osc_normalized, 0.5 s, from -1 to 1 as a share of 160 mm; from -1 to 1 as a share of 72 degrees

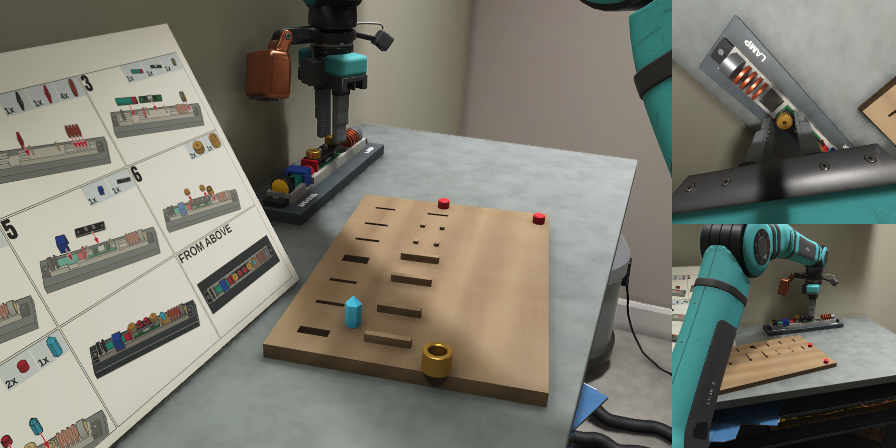R 868 -375 70, 0 0 -100, -97 23 0, 29. Camera 218 395 358, 58 -71 -40, -77 -64 1

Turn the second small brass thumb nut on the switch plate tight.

[-0.001, 0.001, -0.003, -0.003, 0.001, 0.217, 0.52]
